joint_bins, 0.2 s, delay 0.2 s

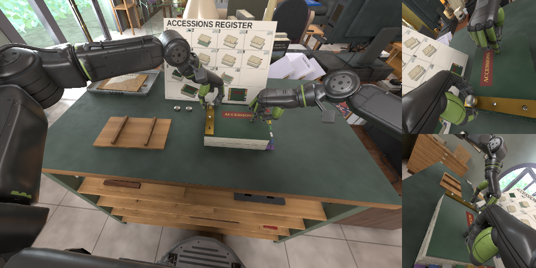R joints 82 53 -80 96 126 -50 -50, 496 -116 69, 7 35 -93, 20 91 36, 0, tips 21 44 80, 17 48 124, 6 44 75, -10 40 66, -20 34 61. L joints 102 30 -97 88 97 -53 5, 543 30 82, 0 1 -100, -59 81 1, 28, tips 15 -26 124, 24 -69 126, 7 -69 125, -10 -40 61, -22 -40 55. Torso joints 325. Base. Head 7 49. Camera 98 9 431, 65 8 -75, 12 -99 0

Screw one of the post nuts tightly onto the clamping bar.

129 128 128 128 128 128 129 0 128 128 128 128 128 128 128 128 128 128 128 128 128 128 128 126 115 135 135 88 83 223 74 128 128 128 128 128 128 128 128 128 128 128 128 128 128 129 127 128 128 128 128 128
